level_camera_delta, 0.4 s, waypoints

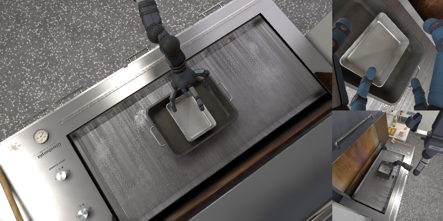R 103 978 284, 36 76 -54, -84 1 -55, 145, tips 0 -79 147, 79 0 147, 0 82 145, -43 0 150. Base. Camera 1275, 0 97 23, 100 0 0

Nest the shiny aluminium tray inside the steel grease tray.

R491466517500500500505t500492499i508500500m500505501r457500496 B500500500
